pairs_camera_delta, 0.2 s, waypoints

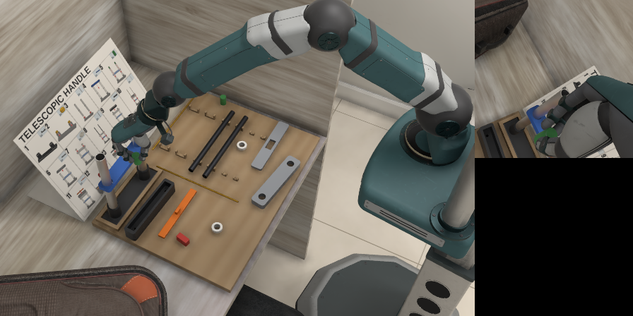R -239 -4 1481, 6 61 79, -100 1 7, 11, tips 15 32 124, 21 56 125, 4 59 125. Base. Camera 1456, 1 -62 -79

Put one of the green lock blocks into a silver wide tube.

position x=-39 y=-26 z=-14 rotation rx=-0.3 ry=+0.8 rz=+0.7 grip=-11 thumb thumb_x=+1 thumb_y=+7 thumb_z=-2 index index_x=+0 index_y=-4 index_z=-1 middle middle_x=+0 middle_y=-3 middle_z=-2 | base forward=+0 left=+0 turn_left=+0.0
